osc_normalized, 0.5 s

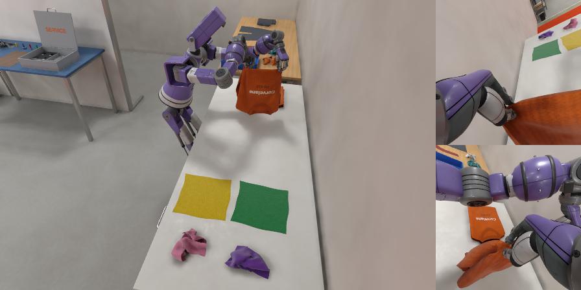R 411 85 1220, 0 0 -100, 59 81 0, 0, tips 17 46 121, 22 60 126, 4 58 125, -13 53 122. L 629 118 1218, 5 -7 -100, -62 78 -8, 2, tips 15 -32 124, 21 -49 125, 2 -47 126, -13 -47 121. Base. Camera 738 -1562 1956, -23 72 -66, 95 32 2

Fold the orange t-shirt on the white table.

[0.000, 0.000, 0.000, 0.000, 0.000, 0.000, 1.00, 0.000, 0.000, 0.000, 0.000, 0.000, 0.000, 0.000, 0.000, 0.000, 0.000, 0.000, 0.000, 0.000, 0.000, 0.000, 0.000, 0.000, 0.000, 1.00, 0.000, 0.000, 0.000, 0.000, 0.000, 0.000, 0.000, 0.000, 0.000, 0.000, 0.000, 0.000, -0.031, 0.499, 0.002]
